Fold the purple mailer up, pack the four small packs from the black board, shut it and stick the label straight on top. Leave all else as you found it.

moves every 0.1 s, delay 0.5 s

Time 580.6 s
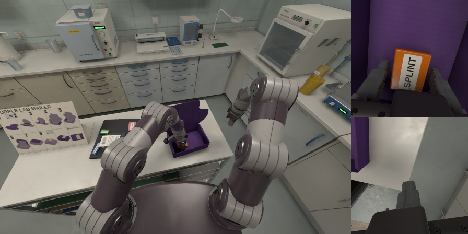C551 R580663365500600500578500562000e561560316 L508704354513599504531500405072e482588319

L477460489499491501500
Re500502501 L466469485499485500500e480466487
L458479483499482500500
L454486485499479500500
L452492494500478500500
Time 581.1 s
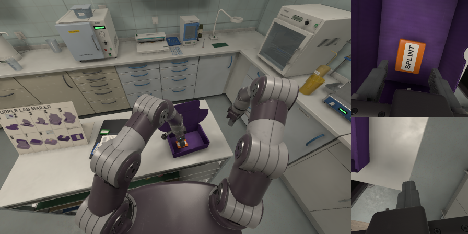C551 R580663365500600500578500562000e562560316 L504685352513599505533501406072e477572313

L451495505500477501500
L452498515499478501500
L453500523499479501500
L454501525500479501500
L455501525500479501500
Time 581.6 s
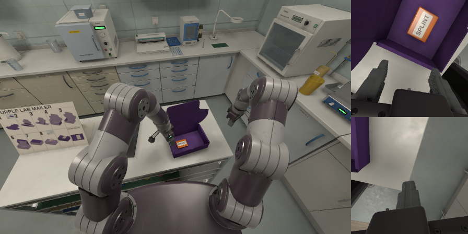C551 R580664366500600500578500562000e562561316 L483675347512599509563500422072e465558307

L455502525500479501500
L454503525501479501500
L455503525501479501500
L455504525500480501500
L455504526500480501500
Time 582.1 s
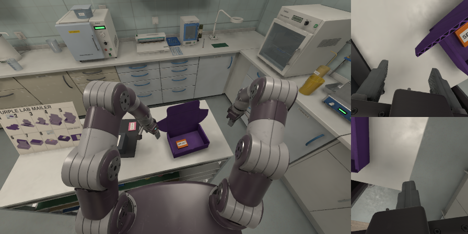C551 R580664366500600500578500562000e562561316 L462675357508599512586499449072e454559310

L455505526501479501500
L455505525501479501500
L458504523501481500500
L473502514501488500500
L490500504501495501500
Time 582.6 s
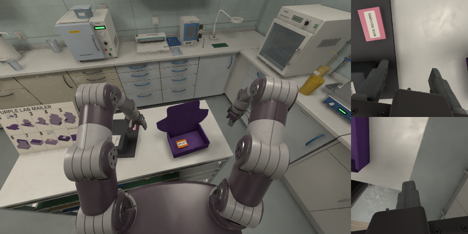C551 R580664366500600500578500562000e562561316 L438677371502599513599500485072e442566317

hold
hold
L499517510501501500507
L497535520
L496545518
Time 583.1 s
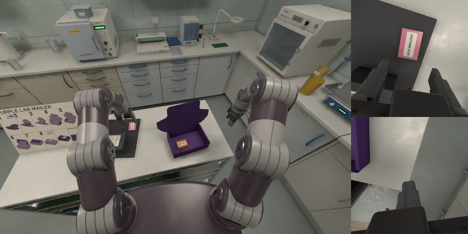C551 R580664365500600500578500562000e562561315 L420679382499599513599499515072e433576322

L497545511
L499534504501500501500
L500520501
L500508499
hold
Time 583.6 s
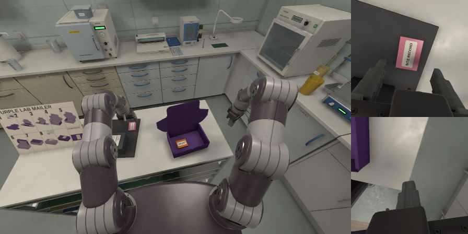C551 R580664366500600500578500562000e562561316 L419689388498599514599500514079e432584327

hold
hold
hold
hold
L499499499
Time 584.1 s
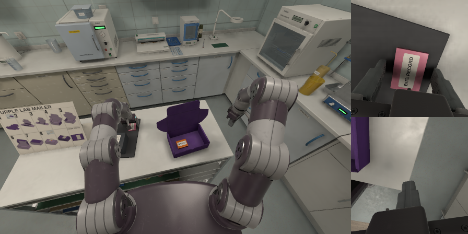C551 R580664365500600500578500562000e562560315 L419702390497599514599501514079e431598331

hold
hold
hold
L500499499500500500460
L500499499500500500460
L500499499500500500460
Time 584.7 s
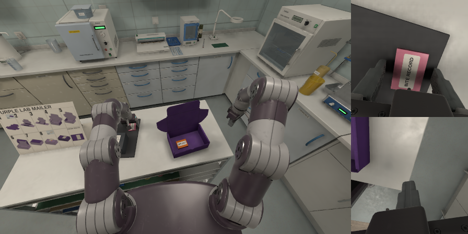C551 R580664365500600500578500562000e562561315 L419702390497599514599501514079e431598331

L500499499500500500460
L500499499500500500490
L500499499500500500490
L500499499500500500490
hold
L500497499
L500494498
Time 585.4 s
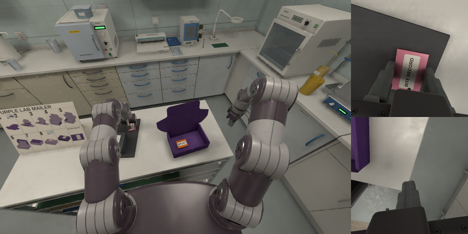C551 R580664365500600500578500562000e562561315 L419702390497599514599501514050e431598331

L500483496
L501469494
L501469494
L500483496
hold
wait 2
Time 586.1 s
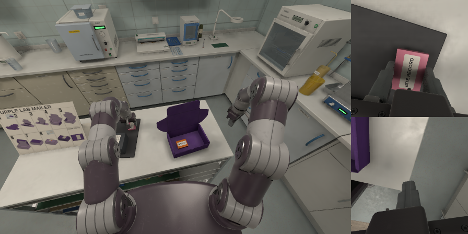C551 R580664365500600500578500562000e562561315 L419695389497599514599501514050e431592329

L504479493500502500500
L509460485500506500500
L521463475500513500500
L531479467499520500500
L537488464499524500500
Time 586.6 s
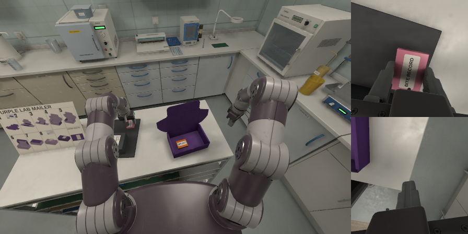C551 R580664365500600500578500562000e562561315 L419691388497599514599501514050e432589328

L539492463499526499500
L539494463499526499500
L538495462499526500500
L538495461499526500500
L539496461499527500500
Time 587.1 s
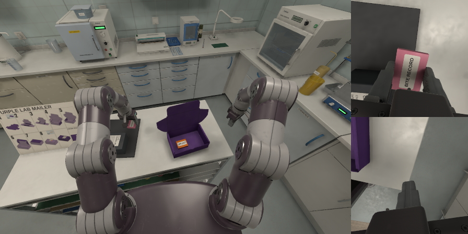C551 R580664365500600500578500562000e562561316 L431677376501599515599501487050e438569319

L539497462499526499500
L540498462499526499500
L540498464499526500500
L541499467499525500500
L545500480499520499500
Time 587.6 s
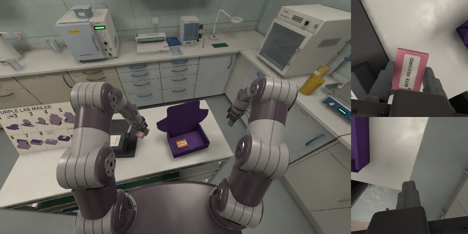C551 R580664365500600500578500562000e562561316 L450675358506599513584502446050e445561311

L549502496499515499500
L550504509499510499500
L549505518500506499500
L548505521501504499500
L547504520501504498500
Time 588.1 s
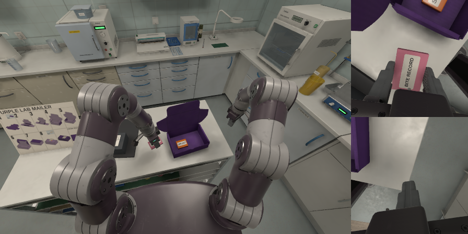C551 R580664366500600500578500562000e562561316 L474674340511599508548501413050e459556303

L547504520501504498500
L547505520501503499500
L547507520501503499500
L545511520500503499500
L537523516500503499500
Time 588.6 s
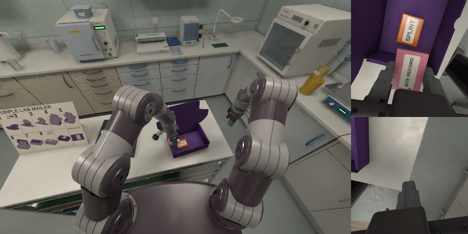C551 R580664366500600500578500562000e561561316 L500677348512599505537500407050e474564308

L527537511
L516546506
L509547503
L505535501
L502520500
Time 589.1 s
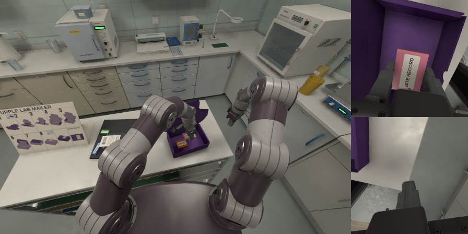C551 R580664366500600500578500562000e561561316 L523684359512599504532500405050e487580314

L500508499
hold
hold
L499502498
L499502498500501500519
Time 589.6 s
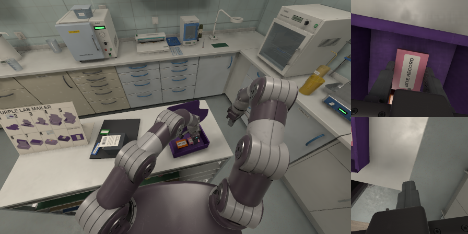C551 R580664365500600500578500562000e561561315 L529704361513599504531500405050e492598318

hold
hold
hold
L498495498
L496477497
L493457497
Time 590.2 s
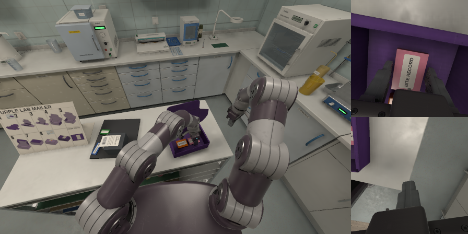C551 R580664366500600500578500562000e561561316 L529705361513599504531500405069e492599318

L489449495500499500500
L483451492500498501500
L471462488500495501500
L460475484499492500500
L453486481499491500500
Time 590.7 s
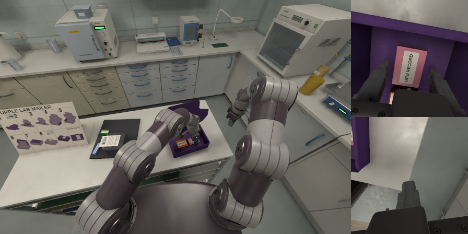C551 R580664365500600500578500562000e561561315 L528696360513599505531500405069e490590316

L450491480499490501500
L449492479499490501500
L450493480499490501500
L449494482499490501500
L448495486500489501500
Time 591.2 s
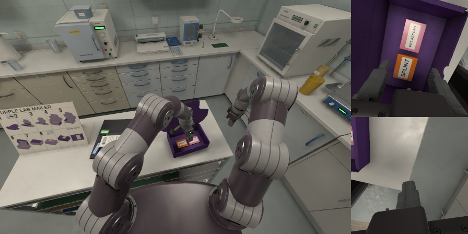C551 R580664366500600500578500562000e561561316 L512679354513599507541501409069e480569310

L447496494500488500500
L445498502499488500500
L445500507499488501500
L446501510500488501500
L446500511500488501500
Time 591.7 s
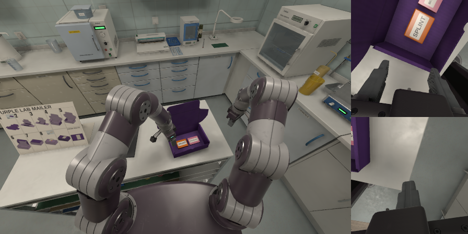C551 R580664366500600500578500562000e562561316 L485675345512599509557501418069e465559305

L446500511500488501500
L446500511500488501500
L446501511500487501500
L447501511500487502500
L447501510500488502500
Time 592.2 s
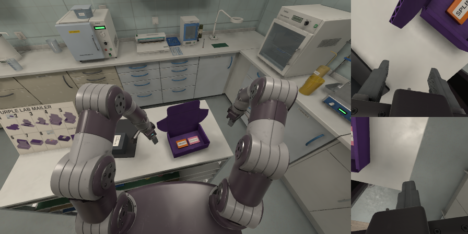C551 R580664366500600500578500562000e562561316 L460675349511599510572499431069e453558306

L447501511501488501500
L446502511501488501500
L446502511500488501500
L447503511500487501500
L447503511500487501500
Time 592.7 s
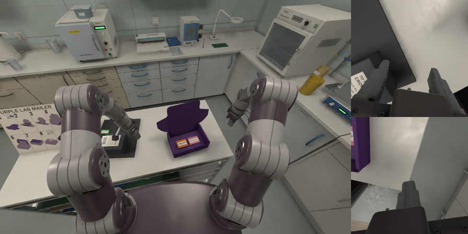C551 R580664366500600500578500562000e562561316 L429675356507599512587500451069e435562309

L447503511500488501500
L447502511501488501500
L447502511501488501500
L448503511501488501500
L451503510500488501500
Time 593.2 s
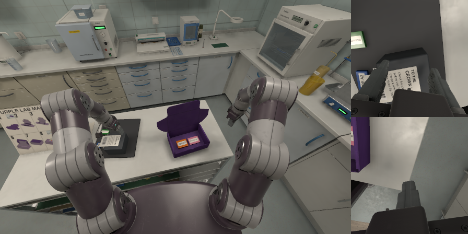C551 R580664366500600500578500562000e562561316 L401677363504599513596500472069e420570312

L469501506500492501500
hold
L499499499
hold
hold
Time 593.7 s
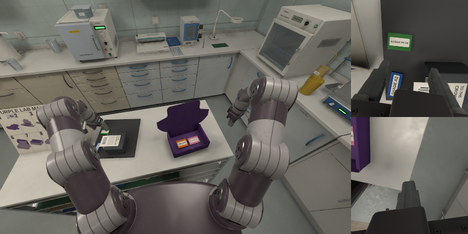C551 R580664365500600500578500562000e562561316 L374679370501599514600500493069e406583314

L500499499
L501508505500500500517
L504525515500499500500
L505539518
L503546514501499500500
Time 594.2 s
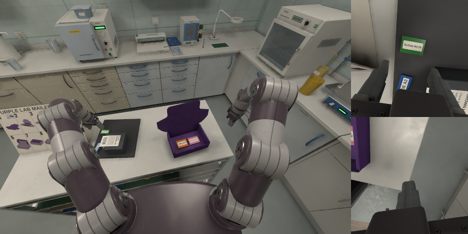C551 R580664365500600500578500562000e562561316 L371679370500599514600500496069e405585314

L501540508
L500527503
L500513500
L501504499
hold
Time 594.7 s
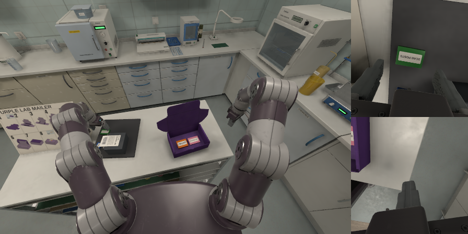C551 R580664365500600500578500562000e562561315 L373694377501599513600500497086e405600319

L500499500
hold
L500499499
L501499498500500500460
L501498499500500500460
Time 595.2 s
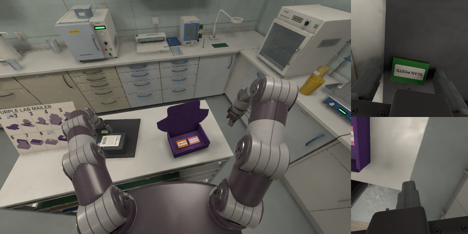C551 R580664365500600500578500562000e562561316 L373702378500599514600500497086e404607320

L500498499500500500460
L500499499500500500490
L500499499500500500490
L501499499500500500490
L501497498
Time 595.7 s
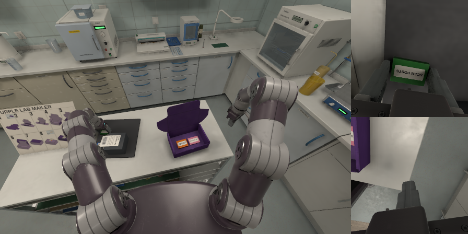C551 R580664365500600500578500562000e562561316 L373702378501599514600500497059e404607320

L501493497
L500483496
L500469494
L501468495
L501483496
L501495498
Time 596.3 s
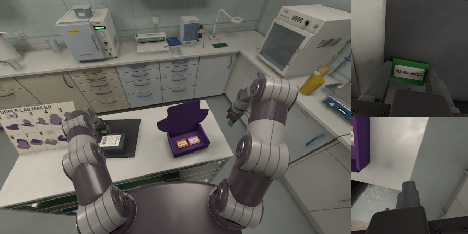C551 R580664365500600500578500562000e562561315 L373702378501599514600500497058e405606320

hold
hold
L505479495500501500500
L513460490500503500500
L529464486500507500500
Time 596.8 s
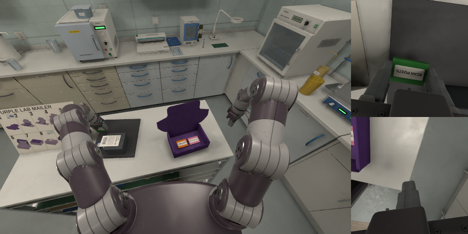C551 R580664365500600500578500562000e562561316 L373691376500599514600500497058e405597319

L544481484500510500500
L552491484499512500500
L554495485499512499500
L554496485499513499500
L554495484500513499500
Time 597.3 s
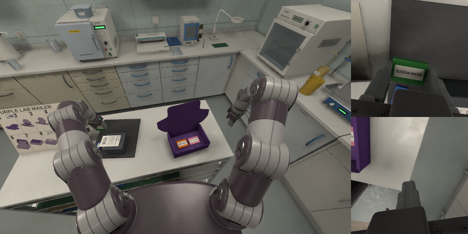C551 R580664365500600500578500562000e563561315 L377681374500599515600500494058e409583315

L553495484500513499500
L554496484499513499500
L554496485499512499500
L553497485500512499500
L554498485500513499500
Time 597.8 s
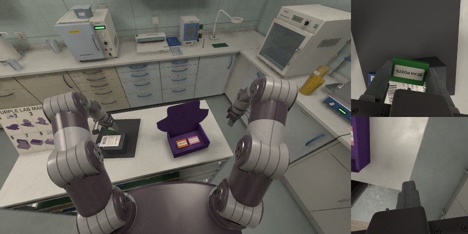C551 R580664365500600500578500562000e562561316 L404677366503599514596501472058e423569312

L554498484500513499500
L553498483499513499500
L553498484500513499500
L553499484500513499500
L553499485500512499500
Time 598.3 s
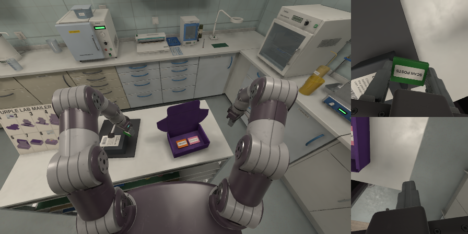C551 R580664366500600500578500562000e562561316 L429675359506599513588501453058e435563310

L554498485499512499500
L554499485499513499500
L553501491500515499500
L553504499500516499500
L552508508500518498500
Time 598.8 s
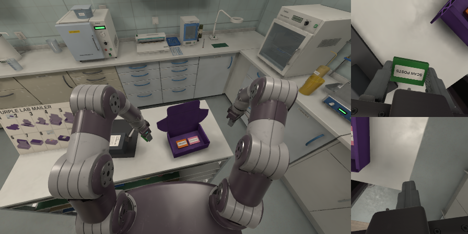C551 R580664366500600500578500562000e562561316 L460675350508599511573501432058e453559306

L549512516500518498500
L543521517500516499500
L535531514501513499500
L523542510501508499500
L512546504
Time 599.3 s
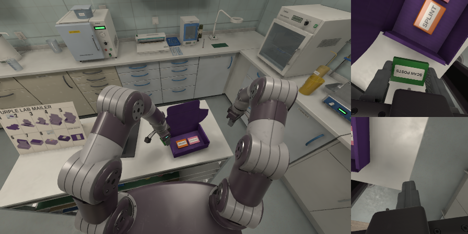C551 R580664366500600500578500562000e562561316 L489676347510599507552501415058e469562307

L506535501
L502519500
L500507499501500499500
hold
hold
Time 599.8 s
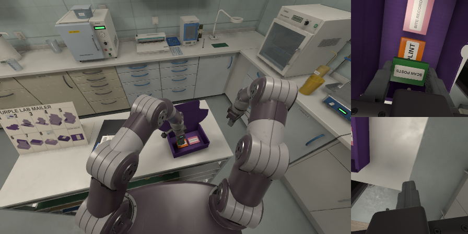C551 R580664366500600500578500562000e561561316 L506690354512599504532500405058e478577314

hold
L499500499500500500518
hold
hold
hold
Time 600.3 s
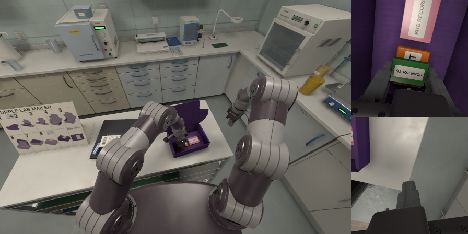C551 R580664365500600500578500562000e561561316 L508700354513599505531500405058e481586317

L499495498
L497477498
L493459497
L485453493500497500500
L477456489500494500500
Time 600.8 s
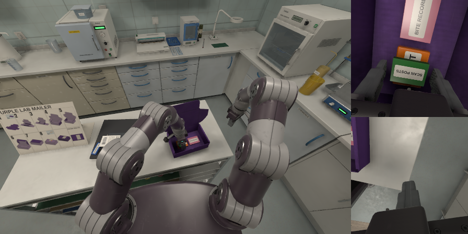C551 R580664365500600500578500562000e561561316 L508701354513599505531500405076e481586317

L467467484499490500500
L458479481499486500500
L453487481499484500500
L450490483499485501500
L448494487499486501500
